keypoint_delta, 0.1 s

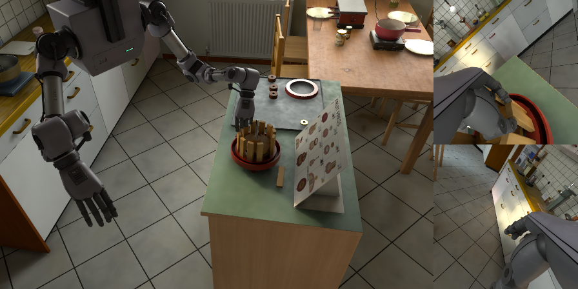R -341 747 588, 0 100 0, 72 0 -70, 96, tips 15 -12 123, 26 105 124, 5 106 125, -16 106 122, -40 102 103. L 77 982 1179, 1 100 -3, 24 2 97, 10, tips 15 -29 125, 22 -66 126, 5 -44 66, -12 -42 58, -28 -39 53. Base. Camera 1929, -2 67 74, 100 3 0

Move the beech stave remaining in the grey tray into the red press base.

R500500500 L500501500498499490502499510t500497500i500502500m500500500r500500500l500500500 B500500500
